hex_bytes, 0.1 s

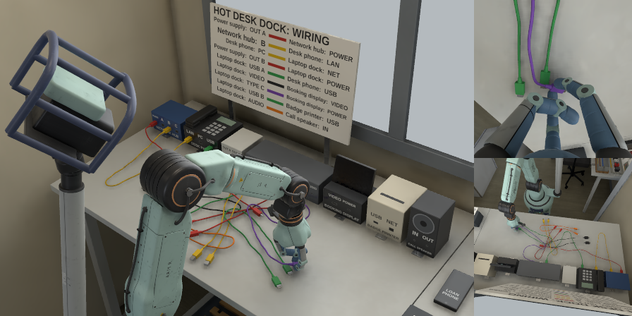R 70 1150 1135, 3 100 0, 100 -3 1, 20, tips 0 28 102, 11 4 147, -12 6 148. Base. Camera 1179, -4 58 81, 100 7 0

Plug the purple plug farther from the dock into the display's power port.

80B8087E0800800800F6F800800800800800800800800800800800800
